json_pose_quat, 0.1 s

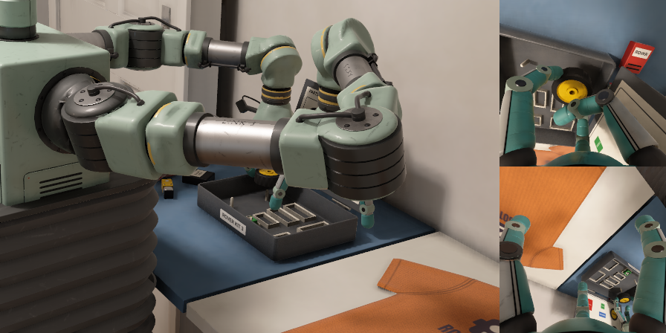R 360 -351 981, 0 0 -100, 0 100 0, 142, tips 0 -82 147, 71 41 147, -71 41 147. L 601 26 852, 1 1 -100, 79 61 1, 55, tips 0 -28 102, 33 -20 147, -34 -20 147. Base. Camera -532 -1134 1494, 63 68 -37, 75 -66 6
{"right": {"position": [0.360, -0.351, 0.981], "rotation": [0.001, 0.000, -1.000, 0.000], "gripper": 0.142, "thumb": [0.000, -0.082, 0.147], "index": [0.071, 0.041, 0.147], "middle": [-0.071, 0.041, 0.147]}, "left": {"position": [0.601, 0.026, 0.852], "rotation": [0.002, 0.442, 0.897, 0.006], "gripper": 0.055, "thumb": [0.000, -0.028, 0.102], "index": [0.033, -0.020, 0.147], "middle": [-0.034, -0.020, 0.147]}, "base": [0.000, 0.000, 0.000]}

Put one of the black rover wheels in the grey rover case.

{"right": {"rotation": [0.001, 0.000, -1.000, 0.001]}, "left": {"position": [0.601, 0.026, 0.849], "rotation": [0.003, 0.440, 0.898, 0.007], "gripper": 0.039, "thumb": [0.000, -0.029, 0.102], "index": [0.018, -0.019, 0.144], "middle": [-0.018, -0.018, 0.144]}}
